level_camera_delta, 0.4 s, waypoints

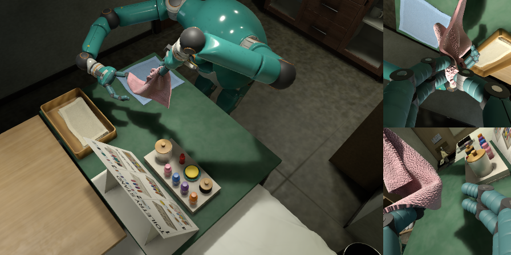R -212 880 802, 83 16 -54, -53 55 -65, 37, tips 0 -28 145, 12 26 146, -12 27 147. L -61 701 757, -38 83 42, -45 23 -86, 0, tips 0 9 146, 12 -4 146, -12 -5 148. Base. Camera 1057, 4 81 58, 100 -5 0

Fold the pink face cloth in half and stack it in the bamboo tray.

R496499503500500500501t500499500i500500500m500500500 L500500500t500477487i500517492m500520489 B500501500
